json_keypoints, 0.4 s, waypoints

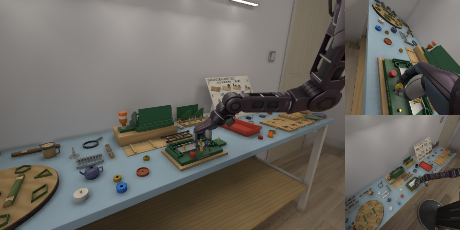R 412 -144 51, 0 0 -100, 94 33 0, 8, tips 12 29 105, 20 50 106, 5 49 106, -9 35 47, -18 35 43. Base. Camera 175 391 355, 55 -79 -29, -82 -57 -1
{"arm": {"points": [412.0, -144.0, 171.1, 399.4, -148.1, 51.0, 425.5, -138.9, 51.2], "thumb": [12.4, 29.0, 104.8], "index": [19.8, 49.9, 105.9], "middle": [5.2, 48.8, 105.5], "ring": [-8.7, 35.4, 47.1], "little": [-18.2, 34.9, 43.0]}, "base": [0.0, 0.0, 0.000]}

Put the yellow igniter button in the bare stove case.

{"arm": {"points": [410.4, -145.1, 161.1, 401.4, -148.0, 41.1, 420.2, -141.3, 41.2], "thumb": [13.2, 40.1, 101.7], "index": [19.0, 44.1, 104.2], "middle": [5.0, 44.3, 103.6], "ring": [-7.9, 34.7, 47.8], "little": [-17.9, 34.9, 43.0]}, "base": [-0.1, -0.4, 0.000]}
